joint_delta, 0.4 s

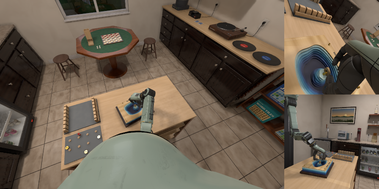R joints 16 18 77 34 -80 -68, 631 -28 87, 1 0 -100, 62 78 0, 19, tips 22 30 129, 23 83 131, 8 53 90, -13 48 80. Torso joints 783. Base. Camera 103 -11 954, 59 -9 -80, -15 -99 0

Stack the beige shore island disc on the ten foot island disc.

R496591357528395268501t500499500i500500500m500500499r500500500 B500500500
